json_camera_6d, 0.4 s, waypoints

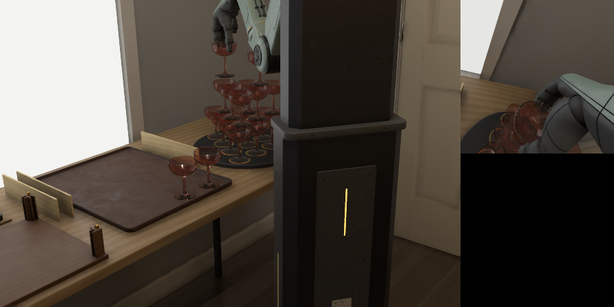R -18 -360 1941, 3 94 35, -29 -32 90, 76, tips 20 7 149, 31 103 150, 8 101 150, -14 52 67. Camera 1509, -3 -94 -35
{"arm": {"position": [-0.018, -0.360, 1.941], "rotation": [-0.956, 0.131, -0.264, -0.293, -0.323, 0.900], "gripper": 0.076, "thumb": [0.020, 0.007, 0.149], "index": [0.031, 0.103, 0.150], "middle": [0.008, 0.101, 0.150], "ring": [-0.014, 0.052, 0.067]}}

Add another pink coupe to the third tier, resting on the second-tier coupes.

{"arm": {"position": [0.010, -0.375, 2.002], "rotation": [-0.950, 0.141, -0.279, -0.311, -0.329, 0.892], "gripper": 0.061, "thumb": [0.021, 0.021, 0.149], "index": [0.031, 0.096, 0.150], "middle": [0.008, 0.095, 0.149], "ring": [-0.014, 0.052, 0.067]}}
